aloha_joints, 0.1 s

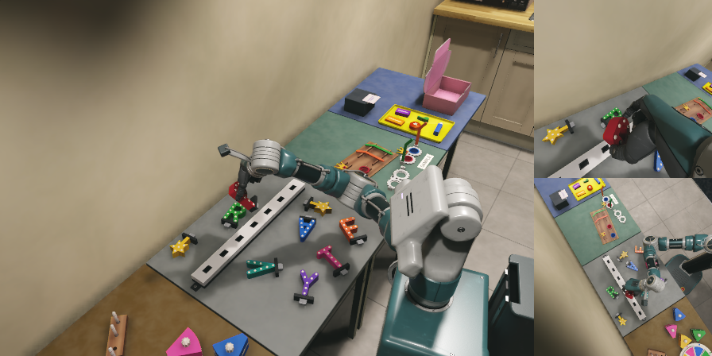R joints 56 50 -30 109 35 -114 97, 576 -315 229, 32 19 -93, 37 -93 -7, 33, tips 15 13 125, 15 77 125, 6 45 63, -11 43 56, -22 42 51. Torso joints 595. Base. Camera 125 501 1045, 31 -70 -64, -93 -38 -4
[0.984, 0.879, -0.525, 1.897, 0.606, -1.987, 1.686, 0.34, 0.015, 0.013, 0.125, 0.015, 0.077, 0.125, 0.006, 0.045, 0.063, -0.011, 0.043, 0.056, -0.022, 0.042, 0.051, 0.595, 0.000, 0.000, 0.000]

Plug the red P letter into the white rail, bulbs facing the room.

[0.946, 0.887, -0.575, 1.977, 0.548, -1.946, 1.911, 0.18, 0.015, 0.026, 0.123, 0.016, 0.064, 0.123, 0.006, 0.045, 0.063, -0.010, 0.043, 0.056, -0.021, 0.042, 0.051, 0.594, 0.000, 0.000, 0.000]
